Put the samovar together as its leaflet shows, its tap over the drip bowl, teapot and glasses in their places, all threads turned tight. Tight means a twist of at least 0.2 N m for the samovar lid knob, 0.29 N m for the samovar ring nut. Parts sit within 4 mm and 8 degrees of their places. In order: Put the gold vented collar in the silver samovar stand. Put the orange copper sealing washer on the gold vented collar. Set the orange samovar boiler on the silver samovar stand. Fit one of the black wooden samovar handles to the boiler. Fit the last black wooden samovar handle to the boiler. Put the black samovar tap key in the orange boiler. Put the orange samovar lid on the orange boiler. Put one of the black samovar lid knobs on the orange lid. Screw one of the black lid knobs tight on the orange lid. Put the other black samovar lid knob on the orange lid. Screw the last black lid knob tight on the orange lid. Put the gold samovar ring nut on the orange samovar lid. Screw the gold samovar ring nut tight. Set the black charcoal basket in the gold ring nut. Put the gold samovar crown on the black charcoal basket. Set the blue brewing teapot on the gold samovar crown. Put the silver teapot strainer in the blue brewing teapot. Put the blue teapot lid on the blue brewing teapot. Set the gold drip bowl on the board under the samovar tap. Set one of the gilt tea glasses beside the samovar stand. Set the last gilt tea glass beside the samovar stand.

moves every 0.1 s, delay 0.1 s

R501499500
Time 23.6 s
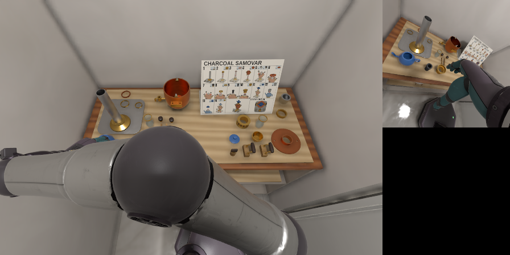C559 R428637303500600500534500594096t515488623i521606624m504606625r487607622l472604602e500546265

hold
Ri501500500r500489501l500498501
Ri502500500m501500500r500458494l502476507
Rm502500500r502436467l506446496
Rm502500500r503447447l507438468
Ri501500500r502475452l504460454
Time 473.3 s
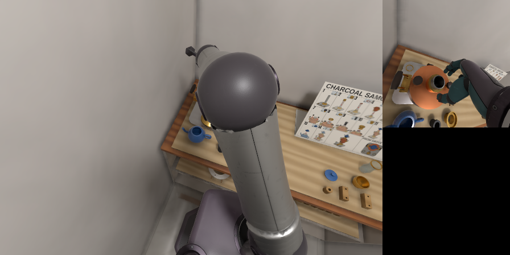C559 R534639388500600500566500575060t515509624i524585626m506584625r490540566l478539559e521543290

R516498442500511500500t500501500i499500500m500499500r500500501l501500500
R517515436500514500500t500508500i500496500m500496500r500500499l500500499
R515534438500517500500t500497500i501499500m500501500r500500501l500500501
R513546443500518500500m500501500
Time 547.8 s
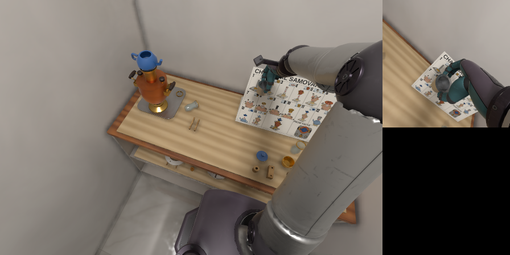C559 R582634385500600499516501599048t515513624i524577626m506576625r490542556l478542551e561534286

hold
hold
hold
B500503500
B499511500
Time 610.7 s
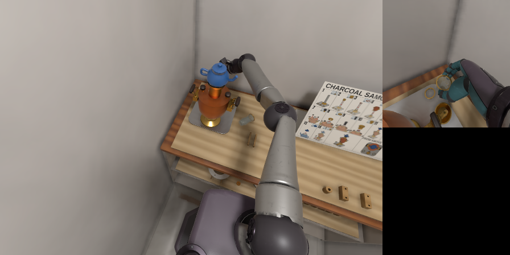C559 R532679436457589483466502594036t515519624i524572625m506570625r490543556l478542551e578619332

R483509486500495500500
R486509486500495500500
R488510487500496500500
R491511489500497500500
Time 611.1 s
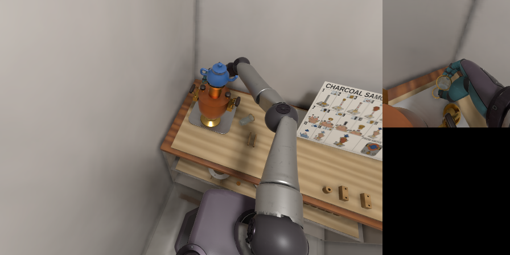C559 R526683431458589480461502592036t515519624i524572625m506570625r490543556l478542551e579620332

R492512491
R495509494501498500500
hold
hold
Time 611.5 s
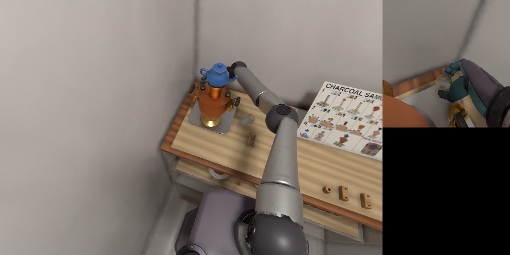C559 R523687429459589479458502591036t515519624i524572625m506570625r490543556l478542551e580621332

R500499498500500501500
hold
Rt503513498i498491498m500495499
hold
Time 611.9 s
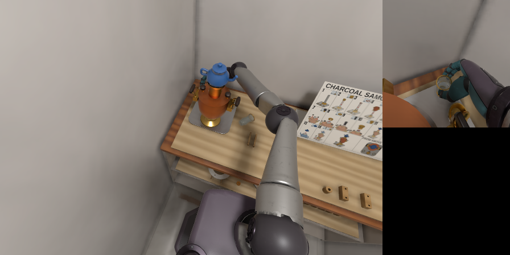C559 R523687429458589479458501591036t515519624i524572625m506570625r490543556l478542551e580622332

hold
R501501499
R502505498
R501507498t500513498
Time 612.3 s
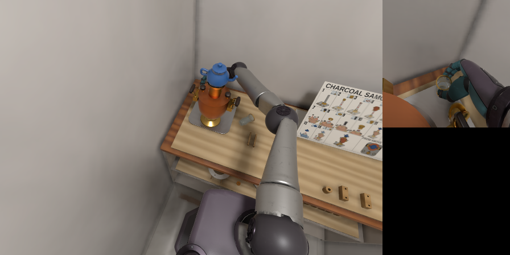C559 R523687429458589479458501591036t517519625i523572625m506570625r490543556l478542551e580622332

R501508498
hold
hold
R500503498
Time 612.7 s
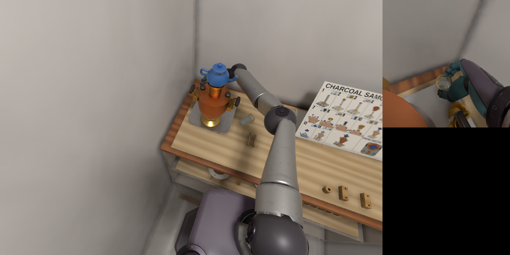C559 R524689429458588479458501591035t517520625i523571625m507569625r490543556l478542551e580624332

hold
hold
Rt499512498i500493499
hold
hold
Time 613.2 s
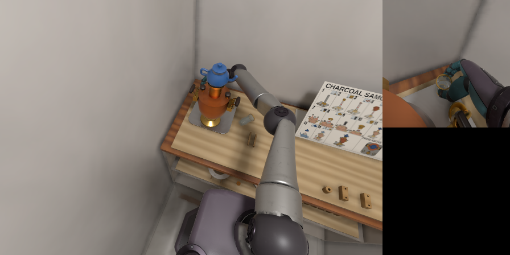C559 R524690429458588479458501591034t516520625i523571625m507568625r490543556l478542551e579624332

R500499498
R500497498
R501496499
R501495499
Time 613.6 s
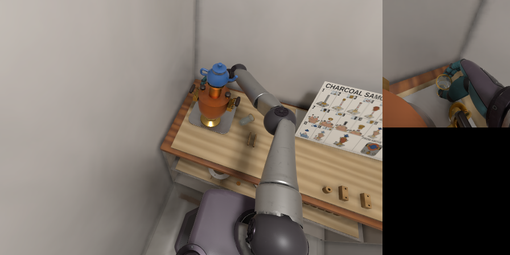C559 R524690429458588479458501591034t515520624i523571625m507568625r490543556l478542551e579624332

hold
hold
hold
hold
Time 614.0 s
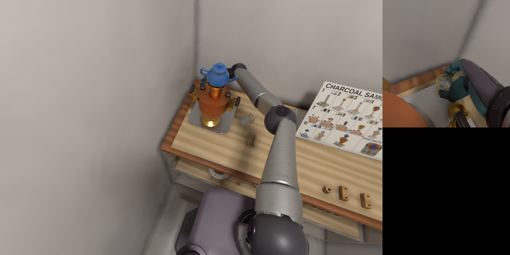C559 R524689429458589479458501591034t514520624i523571625m507569625r490543556l478542551e580623332

hold
hold
Rt502512498m500497499
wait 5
R500498498502500498500
R500498498503500497500
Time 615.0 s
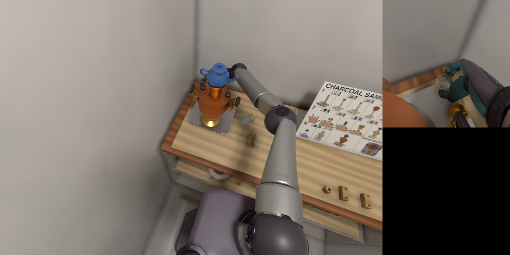C559 R524689429458589479458501591034t515520624i524571626m507569625r490543556l478542551e580623332

R500498498503500497500
R500499498502500498500
hold
hold
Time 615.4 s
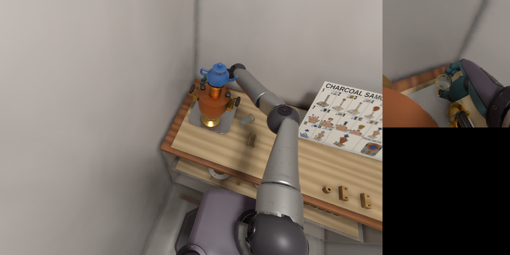C559 R524689429461590482458500591034t515520624i524571626m507569625r490543556l478542551e581622331

R501498499
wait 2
R501498499t503512498i499492498
hold
R501498499501500500500
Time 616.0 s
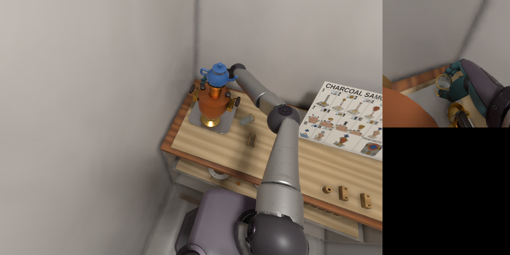C559 R524689429461590482458500591034t515520625i523571625m507569625r490543556l478542551e581621331

hold
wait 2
R501499498
hold
hold
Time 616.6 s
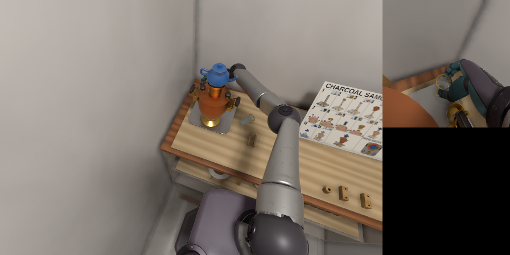C559 R524688429461591483458499591034t516520625i523571625m507569625r490543556l478542551e582621331

hold
R500501499
R500504498
R500506498500500499500
R501506498t500512498
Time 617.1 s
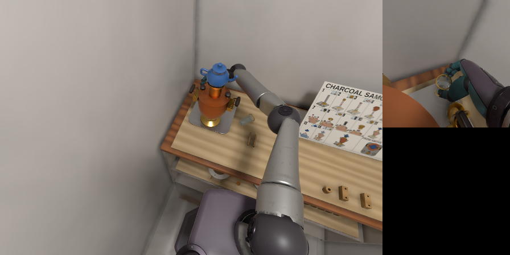C559 R524689429461591483458499591034t516520625i523571625m507569625r490543556l478542551e582622331

hold
hold
hold
R500500499
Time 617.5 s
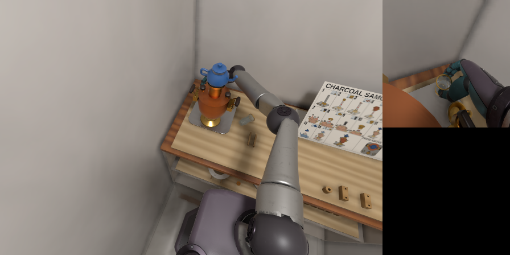C559 R524691429462591483458500591034t515520625i523570625m507569625r490543556l478542551e581622331

hold
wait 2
Rt501506499i500496499m500499500
Rt500501500i500500501m500500501
Rt500498500i500502500m500502500
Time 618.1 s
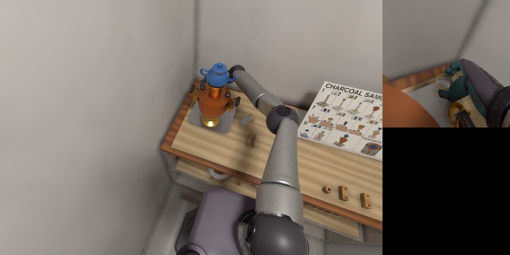C559 R524691429462591483458500591035t515520625i524571625m507569625r490543556l478542551e581623331

Rt500496500i500504500m500504500
Rt500490499i500511499m500513499r500499502l500499501
Rt500487500i500513500m500515500r500497503l501498505
Rt500492500r500498506l500499504
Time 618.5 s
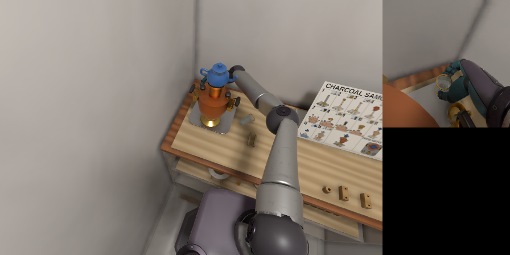C559 R524691429462591483458500591049t515514624i524578625m507577625r490542557l478541551e581623331

Rr500499504l501498504
Rr500500503l500499504
Rr500500502l501499504
R501495498r500500502l500501503
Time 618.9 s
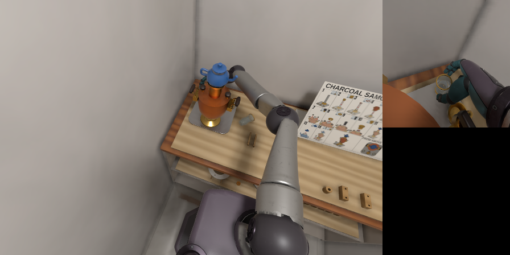C559 R524691429462591483458500591062t515508624i524585625m507585625r490540562l478539557e581623331

R502489498501498500500r500500502l500500502
R503484499501497500500r500500502l500500501
R504481500r500500502
R505480503r500500502
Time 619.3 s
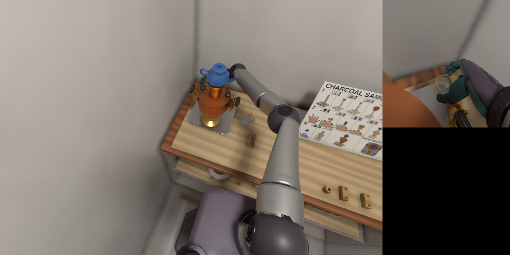C559 R524688429463591483456499590062t515508624i524585625m507585625r490540565l478539559e581621331

R506480505500502500500
R508481508500504500500
R510481511500507500500
R515481514500509500500
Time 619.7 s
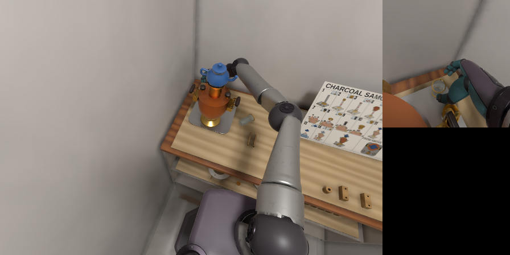C559 R526682431462591483458499591062t515508624i524585625m507585625r490540566l478539559e581618332

R519480515500510501500
R526480513500510500500
R534481509500510500500e510494497
R542484502500508500500
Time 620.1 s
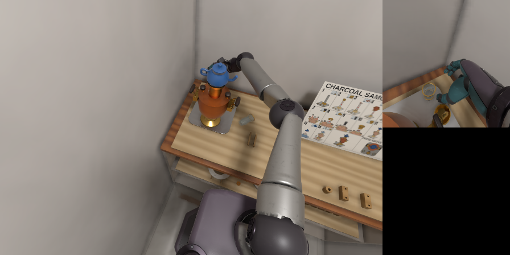C559 R533676436460591487469500595062t515508624i524585625m507585625r490540566l478539559e581615332

R550488494500506500500
R555491486500504500500
R558497480500503500500
R558501475500502500500
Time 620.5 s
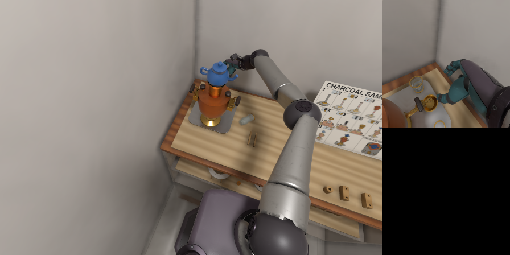C559 R549671435460591490476500597062t515508624i524585625m507585625r490540566l478539559e590611328

R557504473500502500500e542501473
R554506473
R550508474
R543507478
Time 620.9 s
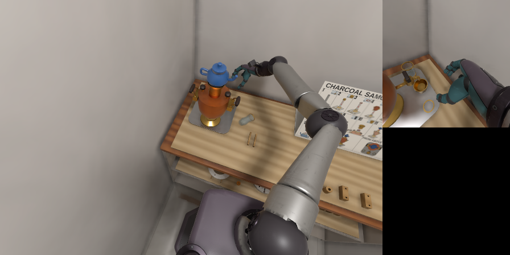C559 R568673427460591491478499598062t515508624i524585625m507585625r490540566l478539559e604611320

R533506483
R523504488
R512502493500500500500
hold
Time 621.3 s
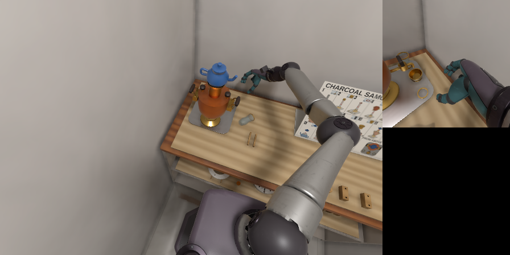C559 R579676422459591491478499598062t515508624i524585625m507585625r490540566l478539559e611612314

hold
hold
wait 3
R501501490500499501500t500503500i500499500m500499500
R504504480500497502500t500508500i500496500m500496500r500500498l501501498
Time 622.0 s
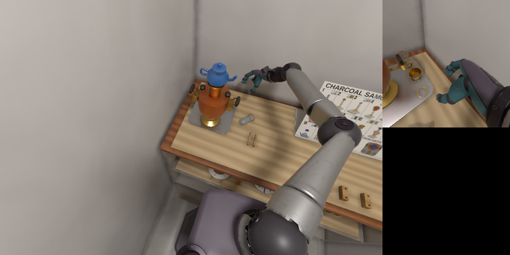C559 R580676422459591491478500598062t515508624i524585625m507585625r490540566l478539559e612612313

R509508466499494505500t500503500i500499500m500499500r500501500l501500500
R513513456498490507500t500499500r500500501
R516520448497486509500r500500501l500500501e523528471
R517526445496483511500
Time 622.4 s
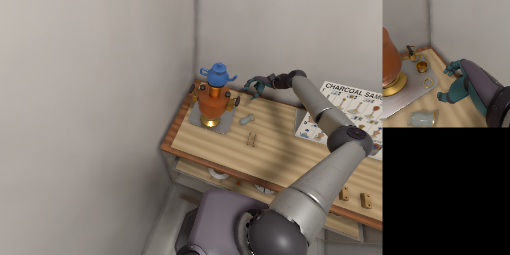C559 R583679411455589487471500596057t515511624i524584625m507584625r490540566l479539559e618614307

R516532450496483511500
R513535459496485509500
R509534472497489506500
R504529483497493504500
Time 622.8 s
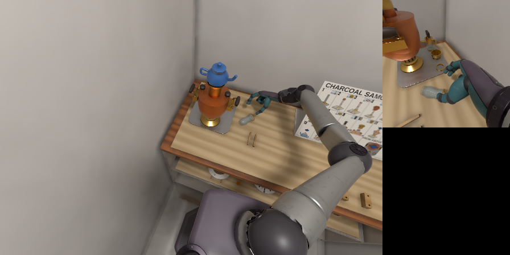C559 R588689395449582474454499589059t515510624i524584625m507584625r490540566l479539559e623625300

R501518491
R500509496
hold
hold
